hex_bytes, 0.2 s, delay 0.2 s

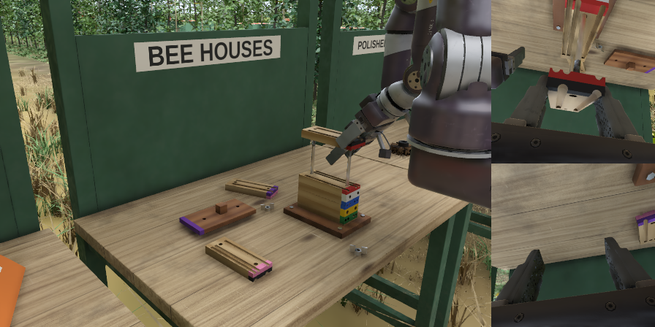R 281 401 1167, -44 77 46, -73 0 -68, 76. L 252 284 951, -46 73 50, -74 0 -68, 57. Base. Camera 514, 0 34 94, 100 0 0

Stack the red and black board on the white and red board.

80080080080080080030884381585E8008008007F4800800800
